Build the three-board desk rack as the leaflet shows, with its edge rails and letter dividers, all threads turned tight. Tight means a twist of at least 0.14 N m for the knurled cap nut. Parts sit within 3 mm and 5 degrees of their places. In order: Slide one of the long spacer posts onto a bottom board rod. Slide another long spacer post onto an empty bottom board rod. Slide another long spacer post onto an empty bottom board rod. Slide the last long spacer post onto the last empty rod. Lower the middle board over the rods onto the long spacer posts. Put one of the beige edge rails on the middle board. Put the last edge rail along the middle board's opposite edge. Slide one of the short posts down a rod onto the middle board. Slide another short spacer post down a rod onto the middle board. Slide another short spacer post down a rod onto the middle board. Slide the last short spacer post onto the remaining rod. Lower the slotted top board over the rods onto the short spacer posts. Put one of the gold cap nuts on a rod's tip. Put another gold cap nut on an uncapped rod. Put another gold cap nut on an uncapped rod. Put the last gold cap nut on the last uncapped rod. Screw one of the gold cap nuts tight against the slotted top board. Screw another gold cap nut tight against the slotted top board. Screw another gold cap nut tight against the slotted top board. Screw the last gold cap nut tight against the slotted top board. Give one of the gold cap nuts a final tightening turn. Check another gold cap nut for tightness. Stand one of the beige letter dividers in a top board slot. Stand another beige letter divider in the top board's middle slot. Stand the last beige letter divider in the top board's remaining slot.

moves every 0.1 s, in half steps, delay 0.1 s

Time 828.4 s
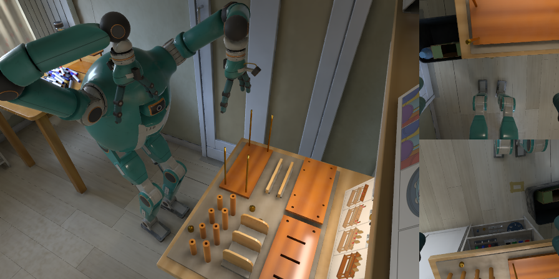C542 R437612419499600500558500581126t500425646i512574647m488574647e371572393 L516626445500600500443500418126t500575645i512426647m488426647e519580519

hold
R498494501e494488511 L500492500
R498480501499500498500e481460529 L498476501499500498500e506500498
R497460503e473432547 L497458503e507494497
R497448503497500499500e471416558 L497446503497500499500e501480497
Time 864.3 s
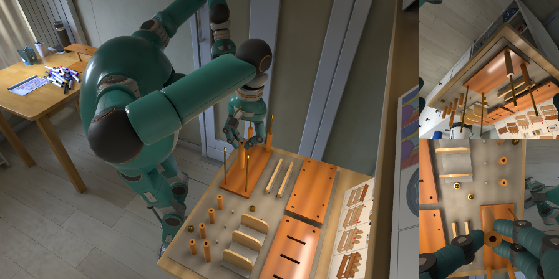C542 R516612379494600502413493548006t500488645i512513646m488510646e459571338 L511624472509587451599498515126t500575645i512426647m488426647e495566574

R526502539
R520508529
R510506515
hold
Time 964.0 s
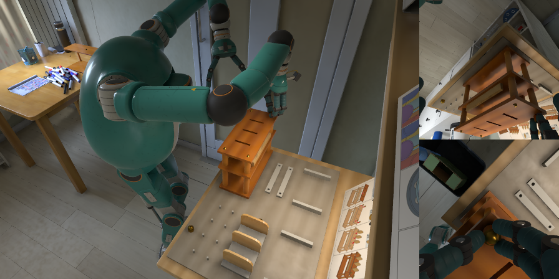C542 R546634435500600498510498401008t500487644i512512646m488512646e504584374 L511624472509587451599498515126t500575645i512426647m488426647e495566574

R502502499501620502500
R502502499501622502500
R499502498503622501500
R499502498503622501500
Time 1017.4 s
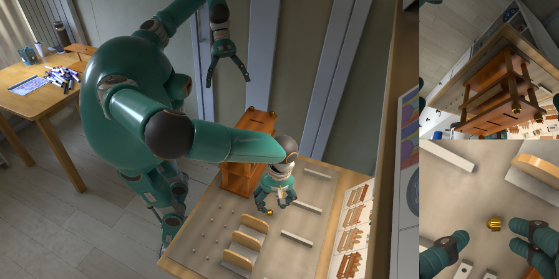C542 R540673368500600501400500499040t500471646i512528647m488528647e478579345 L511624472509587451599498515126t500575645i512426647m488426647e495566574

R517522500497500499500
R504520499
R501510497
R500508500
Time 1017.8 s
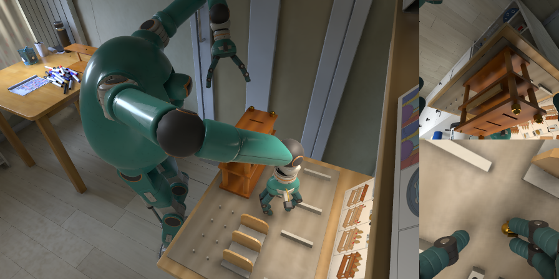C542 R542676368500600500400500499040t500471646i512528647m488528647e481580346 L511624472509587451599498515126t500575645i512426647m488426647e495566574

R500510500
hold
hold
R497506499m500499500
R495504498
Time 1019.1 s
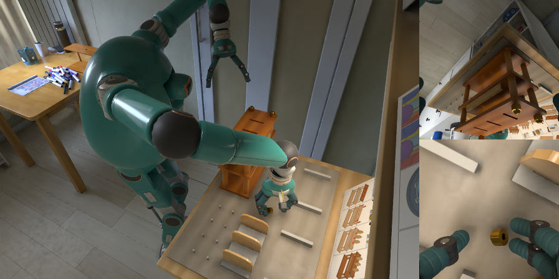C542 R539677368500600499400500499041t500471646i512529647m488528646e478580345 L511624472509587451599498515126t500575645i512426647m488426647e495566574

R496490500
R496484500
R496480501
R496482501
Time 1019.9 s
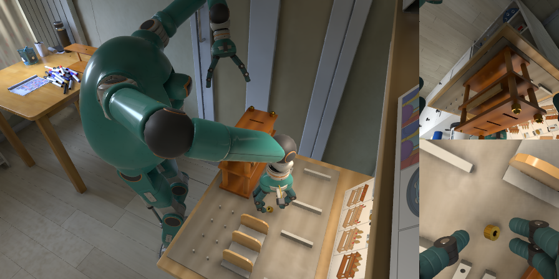C542 R537672368500600499400500499040t500471646i512528647m488528646e476578344 L511624472509587451599498515126t500575645i512426647m488426647e495566574

R517504506500494500500
R534506515500490500500
R536510516500490500500
R528514513500492500500
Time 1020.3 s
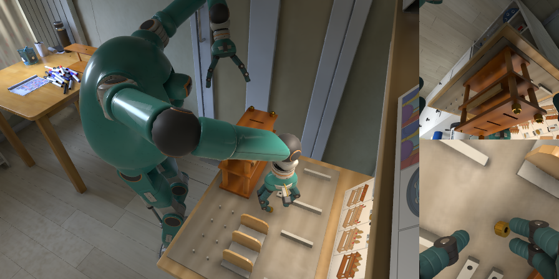C542 R543673370500600500400500494040t500471646i512528647m488528646e481580346 L511624472509587451599498515126t500575645i512426647m488426647e495566574

R517514506
R505510502
R500508500
R500508500
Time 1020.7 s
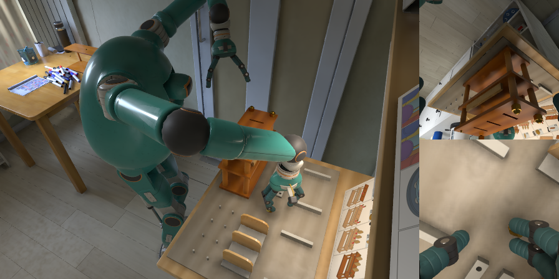C542 R545676371500600500400500492040t500471646i512528647m488528646e483581348 L511624472509587451599498515126t500575645i512426647m488426647e495566574

hold
hold
hold
hold
hold
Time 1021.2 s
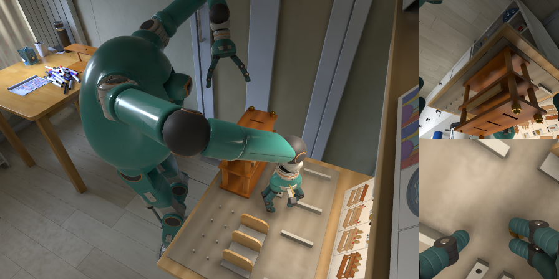C542 R545676371500600500400500492040t500471646i512528647m488528646e483582348 L511624472509587451599498515126t500575645i512426647m488426647e495566574

R500502500
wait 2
Rm500501501
R497502499
R493502498
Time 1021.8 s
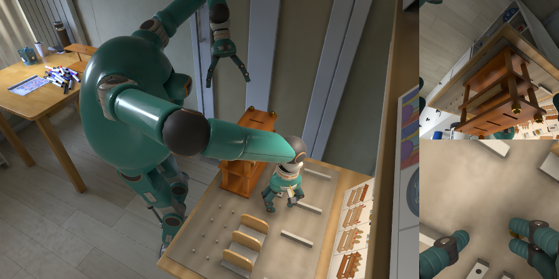C542 R545676371500600500400500492040t500471646i512528647m488528646e483582348 L511624472509587451599498515126t500575645i512426647m488426647e495566574

R489502498
R487502499
R487504499
R487504499i500501500
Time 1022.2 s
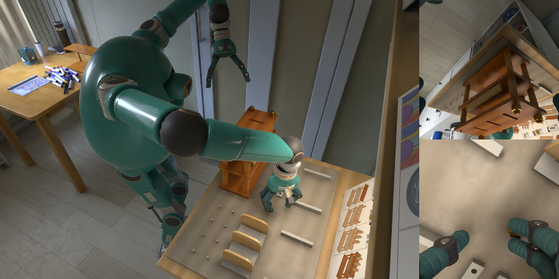C542 R543676371500600500400500492039t500471646i512527646m488527647e481581347 L511624472509587451599498515126t500575645i512426647m488426647e495566574

R489506498
R489504498m500503500
R487504499
Ri500503501m500504501
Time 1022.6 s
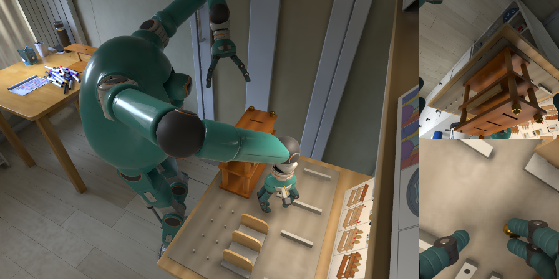C542 R541676371500600500400500492038t500471646i512527646m488526646e480581346 L511624472509587451599498515126t500575645i512426647m488426647e495566574

Rm500505501
hold
Ri500503501
Rm500504501
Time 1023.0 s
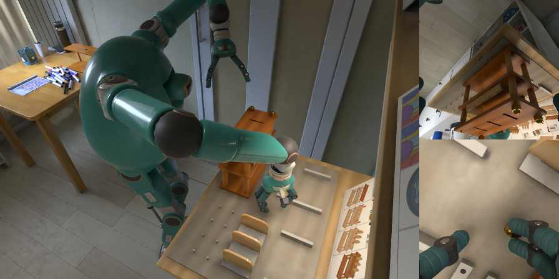C542 R540676371500600500400500492040t500471646i512528647m488528646e480581345 L511624472509587451599498515126t500575645i512426647m488426647e495566574

hold
R499502498
R497498499
R495496498e498492501
R493498498m500502501
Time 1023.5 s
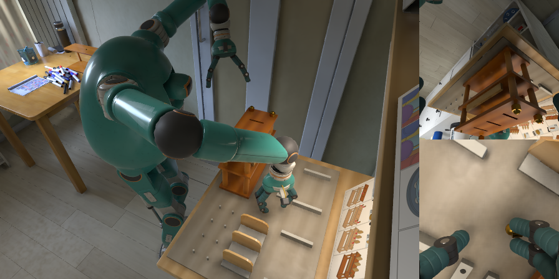C542 R540676371500600500400500492042t500471646i512529647m488530647e479580345 L511624472509587451599498515126t500575645i512426647m488426647e495566574

Ri500499500m500499500
R498502501m500497500
R500504500m500497499
R500504500
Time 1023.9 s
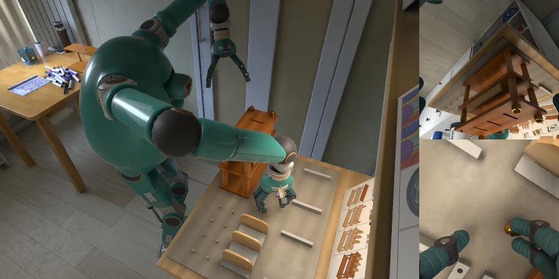C542 R539676371500600500400500492041t500471646i512529647m488530647e479579345 L511624472509587451599498515126t500575645i512426647m488426647e495566574

hold
hold
R500504500i500499499
hold
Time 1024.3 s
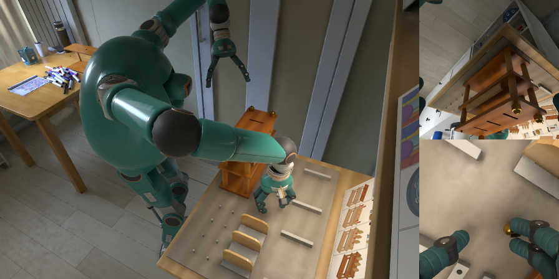C542 R539676371500600499400500492040t500471646i512529647m488528646e479579345 L511624472509587451599498515126t500575645i512426647m488426647e495566574

R498502501
R496502500i500499500
R495502498
R493502498
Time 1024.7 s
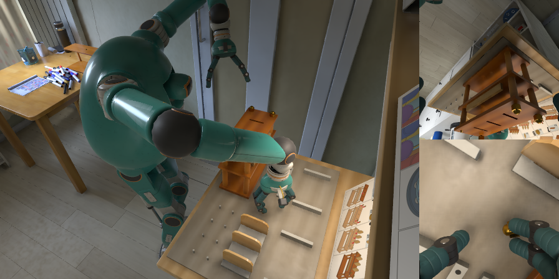C542 R538676371500600500400500492039t500471646i512527646m488528646e478579345 L511624472509587451599498515126t500575645i512426647m488426647e495566574

R493502498i500501501
R494502500m500501501
R496502500i500502501
Ri500503501m500502501
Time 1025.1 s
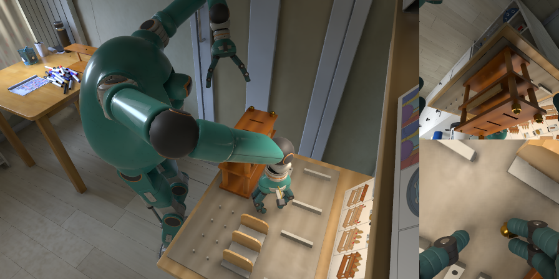C542 R537676370500600500400500492039t500471646i512526646m488527646e478579344 L511624472509587451599498515126t500575645i512426647m488426647e495566574

hold
Ri500503501
hold
hold
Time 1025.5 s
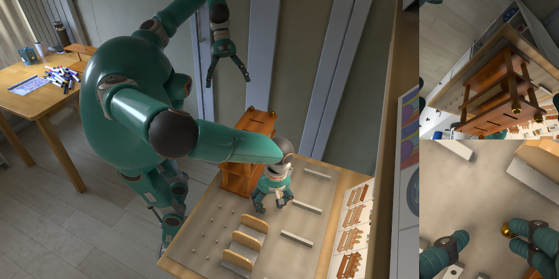C542 R537676370500600499400500492040t500471646i512528647m488528647e477579344 L511624472509587451599498515126t500575645i512426647m488426647e495566574

hold
hold
hold
hold
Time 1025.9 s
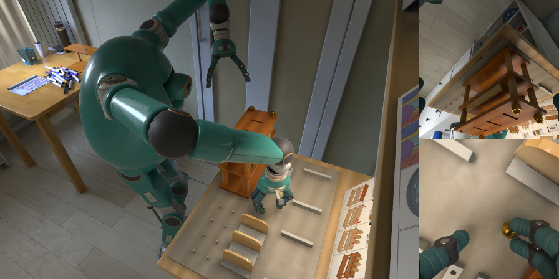C542 R537676370500600499400500492041t500471646i512529647m488529647e477579344 L511624472509587451599498515126t500575645i512426647m488426647e495566574

hold
R498504501
R494502502m500499500
R492502501i500499500
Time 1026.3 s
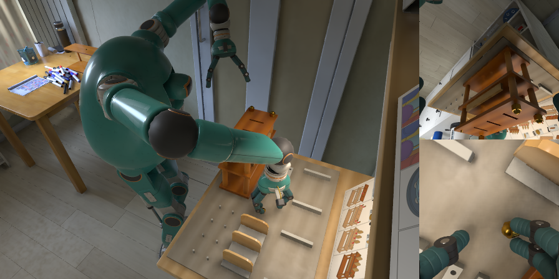C542 R536676370500600499400500492041t500471646i512530647m488529647e477579344 L511624472509587451599498515126t500575645i512426647m488426647e495566574

R494502500
R493502498
R491500499
R493500498
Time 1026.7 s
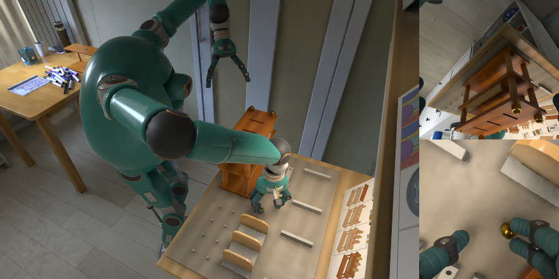C542 R535677370500600500400500492040t500471646i512529647m488528647e476579343 L511624472509587451599498515126t500575645i512426647m488426647e495566574

R496500500
R496498500
R496494501
R498488501
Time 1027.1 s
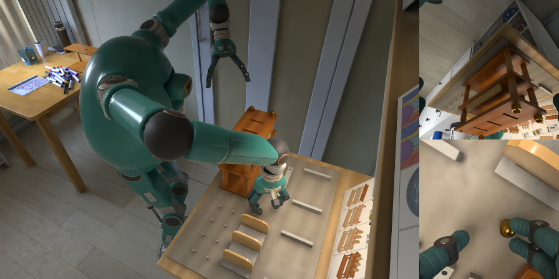C542 R534676370500600500400500492040t500471646i512529647m488528647e475578343 L511624472509587451599498515126t500575645i512426647m488426647e495566574

R500482500
R500480500
R500480500
R500488500
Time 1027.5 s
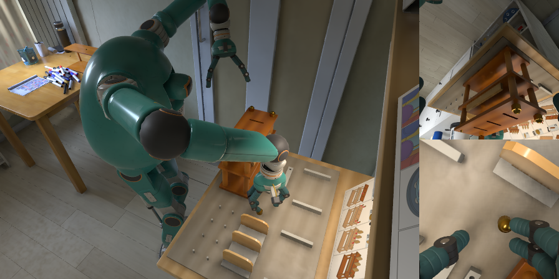C542 R533672370500600500400500492040t500471646i512529647m488528647e473577342 L511624472509587451599498515126t500575645i512426647m488426647e495566574

hold
R500500500
hold
R498498501t500505500i500495500m500495500
R487492499501492502500i500494500m500494500
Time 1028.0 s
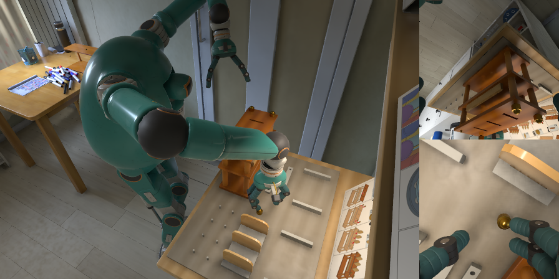C542 R533671370500600500400500492039t500472646i512528647m488527647e473577342 L511624472509587451599498515126t500575645i512426647m488426647e495566574

R477490496501484504500t500505500i500494500
R479500495499486503500t500502499i500498499m500498499
R490514497t500505499i500496499m500496499
R497516499t500502500i500498500m500498500
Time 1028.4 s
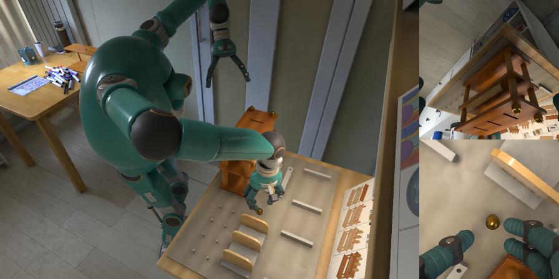C542 R530671369499600499401499484028t500477645i512522646m488522646e471577341 L511624472509587451599498515126t500575645i512426647m488426647e495566574

Rt500504499i500496499m500496499
Rt500499500i500501500m500501500
Ri500500501m500500501
R498502501t500499501i500501501m500501501
R499518503
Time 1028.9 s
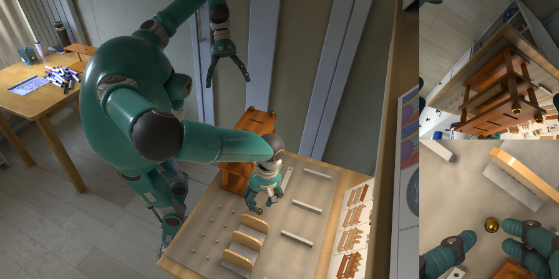C542 R529672369499600499401499484026t500478645i512521647m488521647e471577341 L511624472509587451599498515126t500575645i512426647m488426647e495566574

R497536503501500502500
R498540501
R500534500e513508506
R500520500
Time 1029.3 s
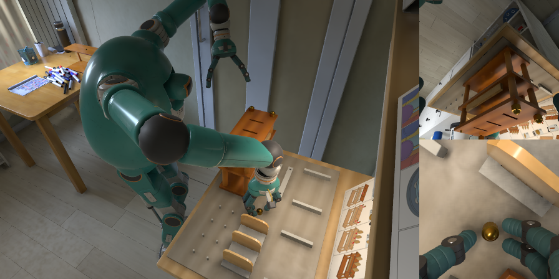C542 R529680370498600500401498484025t500479646i512521647m488521647e474580342 L511624472509587451599498515126t500575645i512426647m488426647e495566574

R500506500
hold
Ri500499500
Rt500504500i500495500m500495500
R500500500t500505500i500494500
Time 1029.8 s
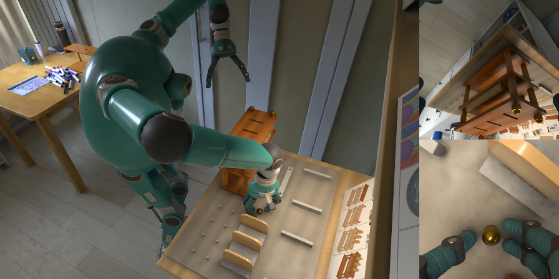C542 R529680370498600499401498484024t500479646i512521647m488520647e474580342 L511624472509587451599498515126t500575645i512426647m488426647e495566574

R500498500m500494500
Rt500505500i500494500m500494500
Rt500503499i500497499m500497499
Rt500508498i500494498m500494498
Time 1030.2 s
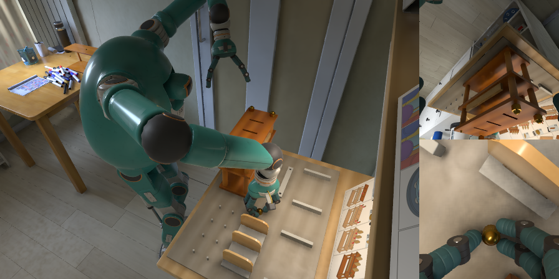C542 R529680370498600500401498484013t500484646i512514647m488514647e474580342 L511624472509587451599498515126t500575645i512426647m488426647e495566574

Rt500512495i500491496m500491496
Rt500512495i500491497m500490497
R499496498500498500500t500511495i500490496m500490496
R502470495500492500500i500491497
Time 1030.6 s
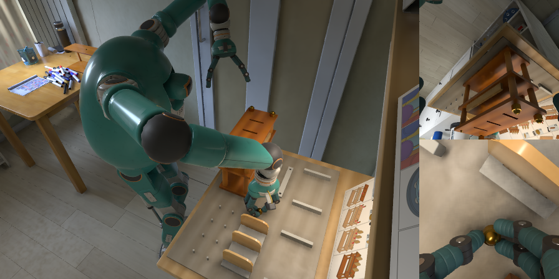C542 R529680370498600499401498483009t500487645i512513646m488513646e474579342 L511624472509587451599498515126t500575645i512426647m488426647e495566574

R507444491500482500500
R519430476500454500500t500510496m500491497
R524432461500426500500
R521436466500410500500
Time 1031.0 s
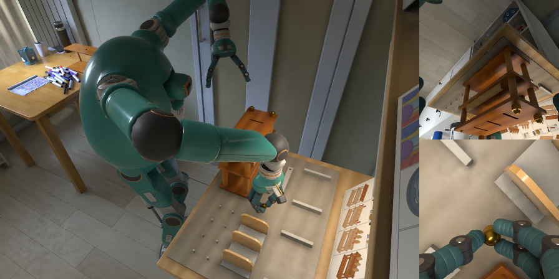C542 R533666365498600499412498453009t500487645i512512646m488512646e470576340 L511624472509587451599498515126t500575645i512426647m488426647e495566574

R508440482499406498500e483486496
R493438503499404498500t500509496i500493497m500492497e477478496
R480436521497404499500
R472432532498402501500
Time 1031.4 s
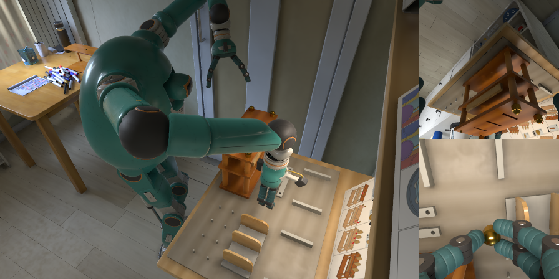C542 R532653364500600498463498407009t500487645i512512646m488512646e465572339 L511624472509587451599498515126t500575645i512426647m488426647e495566574

R467432536500404500500m500493497
R466432539500406500500
R466432539500404500500
R466432539500404500500e478482498
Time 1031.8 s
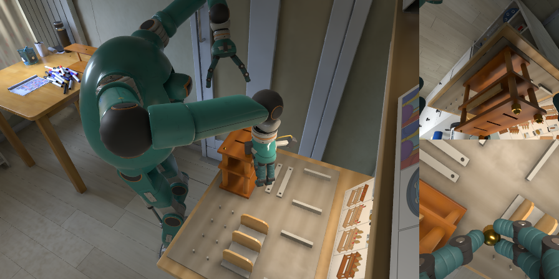C542 R524638372501600498533498406009t500487645i512512646m488513646e458570337 L511624472509587451599498515126t500575645i512426647m488426647e495566574

R466434539500404500500e481482501
R466442539500408500500e483486500
R465454541500414500500
R458480546500416500500
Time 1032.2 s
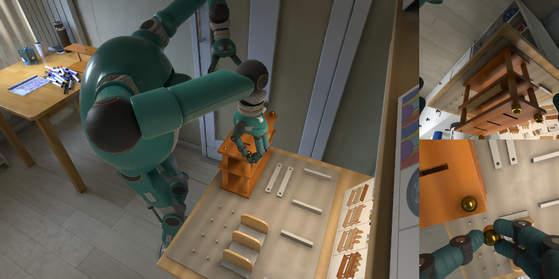C542 R517626380502600499585498447009t500487645i512512646m488513646e454567337 L511624472510587451599498515126t500575645i512426647m488426647e495566574

R452502553500412500500
R449518556500410500500
R451526557500412500500
R460528546500428500500e507496502
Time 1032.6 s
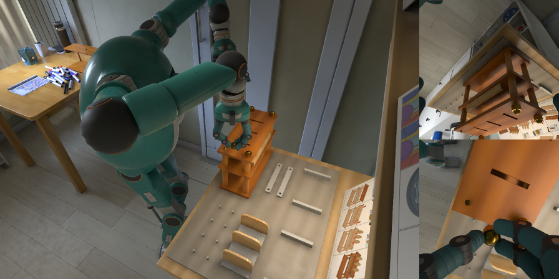C542 R506628392502600500599498510009t500487645i512512646m488513646e453567337 L511624472509587451599498515126t500575645i512426647m488426647e495566574

R472522532500450500500t500510496m500492497
R487512516500474500500
hold
hold
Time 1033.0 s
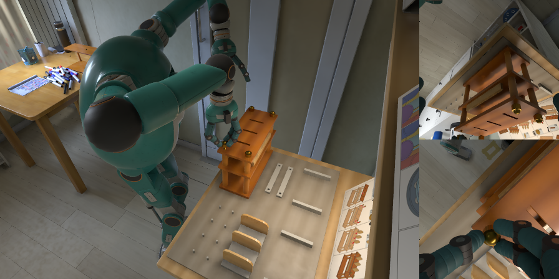C542 R502632396502600500594498534009t500487645i512512646m488513646e454567337 L511624472509587451599498515126t500575645i512426647m488426647e495566574

hold
R500500500500476500500
R501502497499450498500
R503504497497440499500
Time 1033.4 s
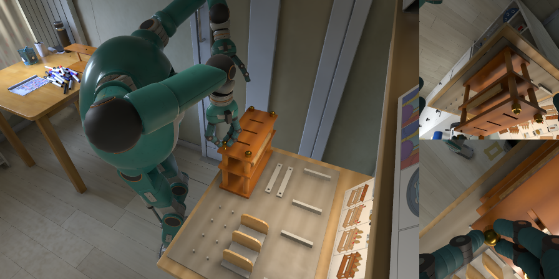C542 R502632396502600501587498550009t500487645i512512646m488513646e454567337 L511624472509587451599498515126t500575645i512426647m488426647e495566574

R503504497497444499500
R502506499498464501500
R500508500500486500500
R500510500
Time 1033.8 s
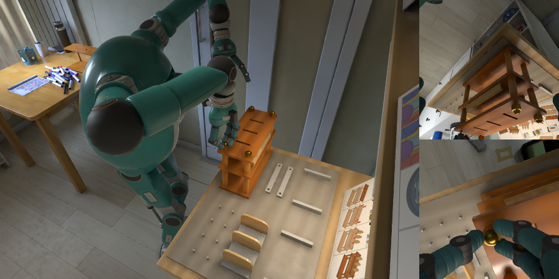C542 R503633396501600500570499571009t500487645i512512646m488513646e455568337 L511624472509587451599498515126t500575645i512426647m488426647e495566574

R500508500
hold
hold
R500502500500550500500e503492503
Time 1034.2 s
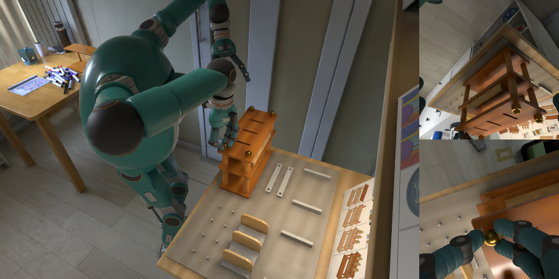C542 R503634396502600500570499572008t500487645i512513646m488512646e455568337 L511624472509587451599498515126t500575645i512426647m488426647e495566574

R500502500501600502500
R501500502501620502500
R501500502501620502500e505492502
R502502499501620502500
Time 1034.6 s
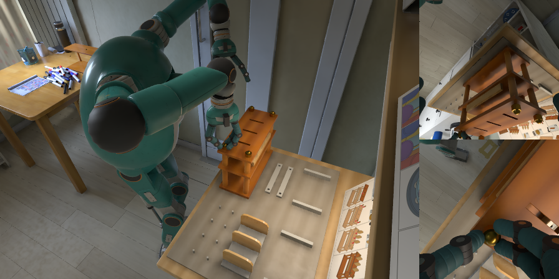C542 R503634396501600499600499501008t500487645i512513646m488512646e456567338 L511624472509587451599498515126t500575645i512426647m488426647e495566574

R502500499501622502500
R502500499501622502500e504492505
R502502499501622502500
R504500499501622502500
